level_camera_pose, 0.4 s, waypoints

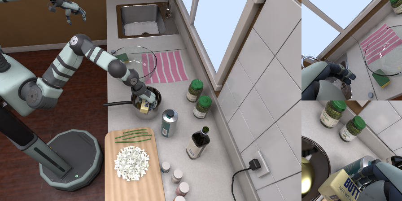R -16 762 527, -20 98 3, 97 21 -12, 35, tips 13 15 105, 18 62 105, 3 62 105, -11 62 102. L -384 578 928, 0 100 0, -88 0 -47, 60, tips 13 -3 104, 20 -76 106, 5 -76 106, -8 -34 55. Camera 965, 1 81 58, 100 -1 0
R496691382480598503597521488035t500500500i500500500m500500500r500500500 L404645482500600500412500453060t500500500i500500500m500500500r500500500

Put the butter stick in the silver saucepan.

R493697406472596504595529489020t500508499i500496500m500499500r500499500 Li500499500
